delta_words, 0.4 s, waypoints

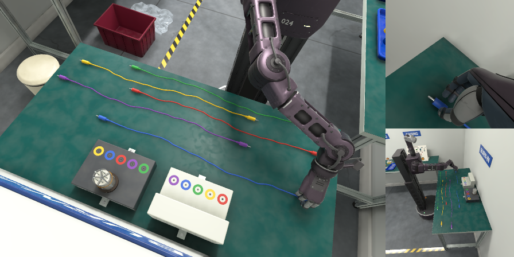R 388 685 114, 6 100 -2, -38 0 -92, 17, tips 12 25 104, 20 54 105, 5 54 105, -8 34 56, -18 33 50. Base. Camera 713, 5 90 44, 100 -6 0

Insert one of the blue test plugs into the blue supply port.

R down 18 open 1t500500500i500500500m500500500r500500500l500500500 B500500500
